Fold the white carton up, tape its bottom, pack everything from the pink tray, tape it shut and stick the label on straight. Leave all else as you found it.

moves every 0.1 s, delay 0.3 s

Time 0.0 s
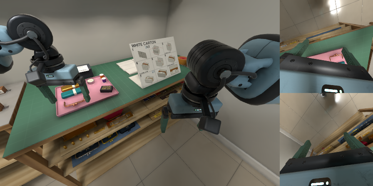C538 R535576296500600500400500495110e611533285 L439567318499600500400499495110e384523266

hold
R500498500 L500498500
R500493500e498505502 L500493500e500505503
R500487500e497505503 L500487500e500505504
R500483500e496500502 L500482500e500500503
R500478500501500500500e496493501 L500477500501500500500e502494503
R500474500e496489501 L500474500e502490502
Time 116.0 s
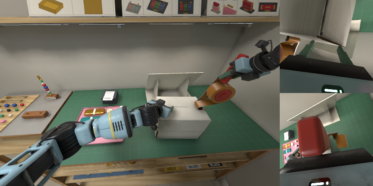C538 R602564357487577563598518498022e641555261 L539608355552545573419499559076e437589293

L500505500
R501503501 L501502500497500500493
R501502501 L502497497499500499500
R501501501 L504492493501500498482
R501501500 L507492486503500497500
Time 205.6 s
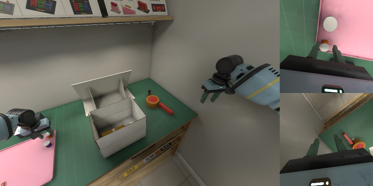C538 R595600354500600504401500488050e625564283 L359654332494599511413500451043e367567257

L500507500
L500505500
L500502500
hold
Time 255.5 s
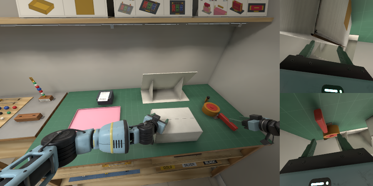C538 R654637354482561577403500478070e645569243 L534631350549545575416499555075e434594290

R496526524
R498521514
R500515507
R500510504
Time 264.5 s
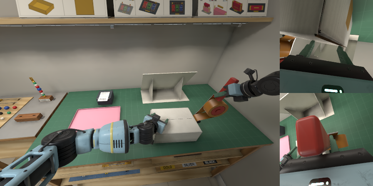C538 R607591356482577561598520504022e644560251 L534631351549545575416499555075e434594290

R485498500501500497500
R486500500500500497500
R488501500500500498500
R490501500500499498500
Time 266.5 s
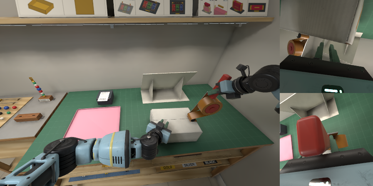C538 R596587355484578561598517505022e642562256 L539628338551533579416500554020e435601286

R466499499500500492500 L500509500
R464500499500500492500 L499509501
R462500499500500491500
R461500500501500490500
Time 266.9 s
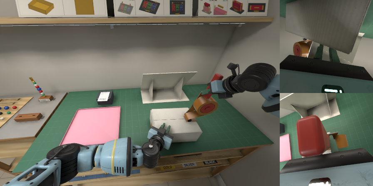C538 R587586355491578561600508505022e640564262 L541631335552528580416500555020e436605282

R459501500501500490500
R459502499500500491500
R459503499500500492500
R460503500500500492500
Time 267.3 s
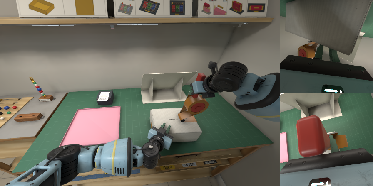C538 R570585354502578562600494504022e630567277 L541631336553527581416500555020e436606282

R460504500500500492500
R461505500500499493500
R461505500500499493500e465489523
R461506499500500494500e466479521
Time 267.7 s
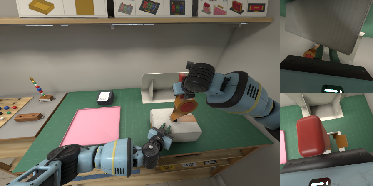C538 R552585353513577563598480504022e615569291 L541631336553527581416500555020e436606282

R462506499500500494500e465477519
R462507500499500494500e462476517
R462507500499500493500e459476515
R462508500500500494500e458476511 L498509501
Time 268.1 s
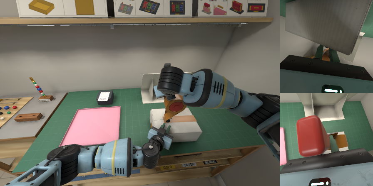C538 R537585353522574563595469504022e599563302 L541631336553527581416500555020e436606282

R462508500500500494500e456476508
R463508500500500494500e455477505
R466508500500500494500e457479501
R470508500499499495500e460480498
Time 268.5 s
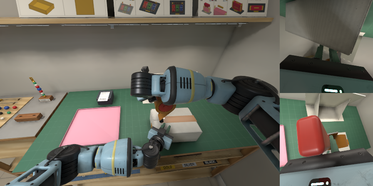C538 R519587352533570563589454503022e580552309 L541631336553527581416500555020e437606282

R472508500499499495500e460481495
R472509500500500494500e457484492
R473512500500500492500e454489489
R479516500500500489500e457499489
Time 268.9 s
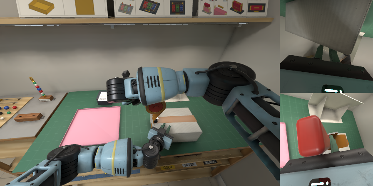C538 R505589351542564564582443504022e560542309 L541631335553527581416500555020e437606282

R489511501501500489500e469505492
R498509501501500492500e484507496
R504505501501500494500e492504497
R506504501500500494500
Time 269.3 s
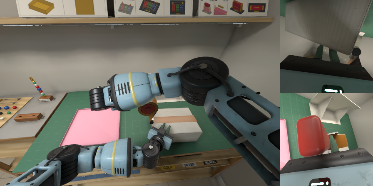C538 R494595351551558564573432504022e541537305 L541630335553527581416500555020e437606281

hold
hold
hold
R504501502500501494500
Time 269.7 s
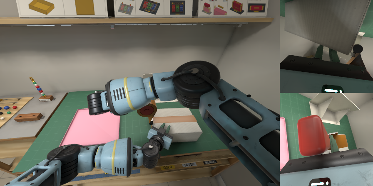C538 R494598351552556565571430504022e537540304 L541631336553527581416500555020e437606282

R503504502
R502510501501501492500
R501515501501501491500
R502517501
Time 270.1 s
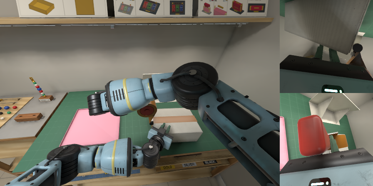C538 R493599351553556564570429504022e536540304 L541631336553527581416500555020e437606282

R503517501500500493500
R503517501
R504516502501501494500e494522498
R504512502
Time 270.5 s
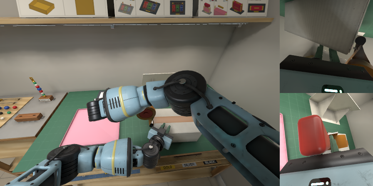C538 R492606351555553564567426503022e532545303 L541631336553527581416500555020e437606282

R505507502
R507500502500500497500
R509496501500500499500
R513491502500501503500e514488506
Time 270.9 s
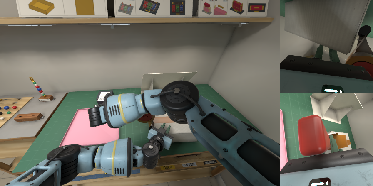C538 R492612351556552565566425503022e531553302 L541631335553527581416500555020e437606282

R517489502500501506500e521485509
R518488502500501507500e526484509
R517489502499501507500
R514491502499501504500
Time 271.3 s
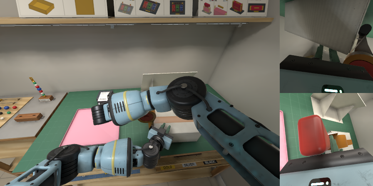C538 R494610351551557564572431504022e535550304 L541631336553527581416500555020e437606282

R510494501500501501500
R504496501
R499497501
R492496501500501497500
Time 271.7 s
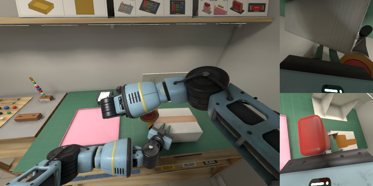C538 R499607351543564564581441505022e547545307 L541631335553527581416500555020e436606282

R485493500
R484486499500500500500
R488477500500500502500
R496465501500500503500
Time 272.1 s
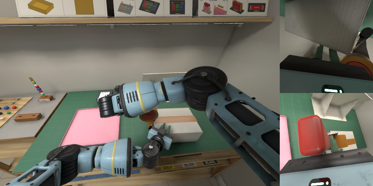C538 R497605351544563563580440504022e545544307 L541630335553527581416500555020e436606282

R504457501501500504500
R507455501500500505500
R507459501500500504500
R505469501500500503500e511481498
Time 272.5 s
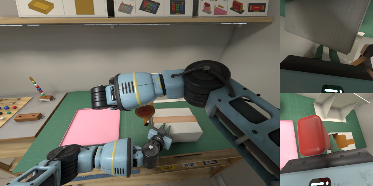C538 R493593351542565563583444504022e543540306 L541631335553527581416500555020e437606282

R503481501e506487498
R501491501500500500500e502495499
Re500498499
hold
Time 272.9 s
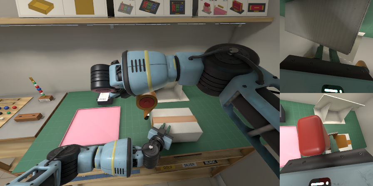C538 R495578351537568563586450504022e550530306 L541630335553527581416500555020e436606282

hold
R508500499500500501500 L499503495
R518500498500500503500 L497496489497500502503
R532500496500500506500 L489486482496502504500
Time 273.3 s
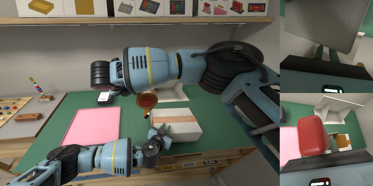C538 R495577351537568563587450504022e551529306 L541631335553527581416500555020e436606282

R543501493499500509500 L480478477494504505510e473484510
R550502492499500510500 L465486479491506508500e460476511
R552503492499500510500 L453496484489508511507e450469510
R552502492499500511500 L448499487488509512500e447464507
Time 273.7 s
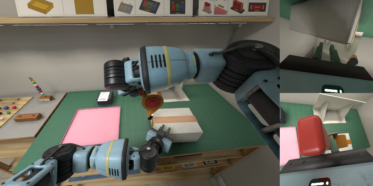C538 R503577350532570564589455504022e562528306 L539628330553531579417499556023e433605282

R552503492498500511500 L447500487487509513507e448460503
R552502492498500511500 L447500487487509513500e450457499
R552502491499500511500 L446500487487510512507e453454495
R552502491499500511500 L446501486487510512500e456454490
